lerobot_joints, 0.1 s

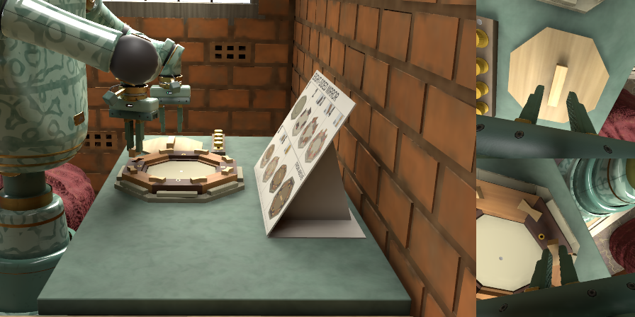R joints 76 0 -103 108 100 -102 63, 262 62 898, -1 -1 -100, -99 16 1, 13. L joints 10 66 -31 132 89 -107 2, 296 320 884, 1 1 -100, -99 -14 -1, 37. Torso joints 375. Base. Camera 650 -1239 1284, -10 95 -29, 99 11 2
{"right_j1.pos": 76.1, "right_j2.pos": -0.4, "right_j3.pos": -103.3, "right_j4.pos": 108.3, "right_j5.pos": 99.9, "right_j6.pos": -102.0, "right_j7.pos": 63.1, "right_grip.pos": 12, "left_j1.pos": 9.6, "left_j2.pos": 66.3, "left_j3.pos": -30.6, "left_j4.pos": 131.6, "left_j5.pos": 88.8, "left_j6.pos": -106.7, "left_j7.pos": 1.8, "left_grip.pos": 33, "t1.pos": 375.5, "forward.pos": 0.0, "left.pos": 0.0, "turn_left.pos": 0.0}

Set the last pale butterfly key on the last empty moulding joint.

{"right_j1.pos": 75.5, "right_j2.pos": -3.8, "right_j3.pos": -103.5, "right_j4.pos": 104.3, "right_j5.pos": 99.1, "right_j6.pos": -101.1, "right_j7.pos": 67.4, "right_grip.pos": 0, "left_j1.pos": 9.6, "left_j2.pos": 66.3, "left_j3.pos": -30.6, "left_j4.pos": 131.6, "left_j5.pos": 88.8, "left_j6.pos": -106.7, "left_j7.pos": 1.8, "left_grip.pos": 33, "t1.pos": 375.5, "forward.pos": 0.0, "left.pos": 0.0, "turn_left.pos": 0.0}
